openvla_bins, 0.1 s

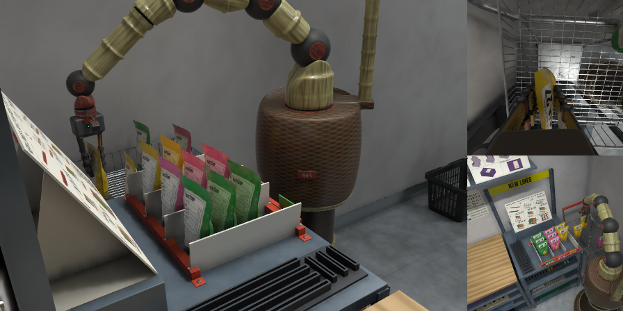R -449 39 1428, 4 92 40, 80 -26 54, 28. Base. Camera 600, -3 -92 -40

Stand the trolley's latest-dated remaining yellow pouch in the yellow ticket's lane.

127 108 119 128 128 128 53 128 128 128
